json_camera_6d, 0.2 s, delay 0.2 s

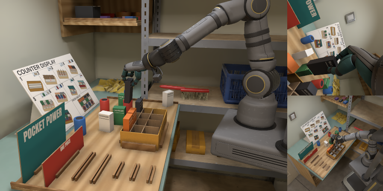R -57 -51 938, -23 67 71, -94 -35 2, 11, tips 12 22 104, 13 52 105, 6 38 52. Base. Camera 461, 1 -95 -32
{"arm": {"position": [-0.057, -0.051, 0.938], "rotation": [-0.257, 0.659, -0.706, -0.938, -0.346, 0.019], "gripper": 0.011, "thumb": [0.012, 0.022, 0.104], "index": [0.013, 0.052, 0.105], "middle": [0.006, 0.038, 0.052]}, "base": [0.000, 0.000, 0.000]}

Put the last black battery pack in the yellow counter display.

{"arm": {"position": [-0.054, -0.053, 0.938], "rotation": [-0.258, 0.658, -0.707, -0.937, -0.349, 0.018], "gripper": 0.000, "thumb": [0.013, 0.034, 0.102], "index": [0.014, 0.042, 0.102], "middle": [0.006, 0.038, 0.052]}, "base": [-0.021, -0.013, 0.002]}
